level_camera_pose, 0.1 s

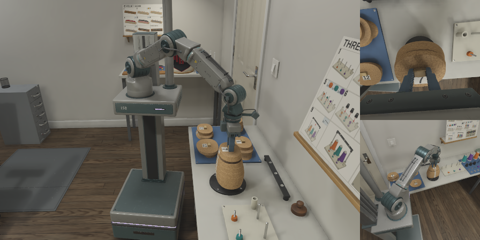R 199 560 940, 0 100 0, 1 0 -100, 27. Base. Camera 740, -1 42 91, 100 2 0
R550640485500600500501500400027 B500500500

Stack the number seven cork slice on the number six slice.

R550641485500600500501500400019
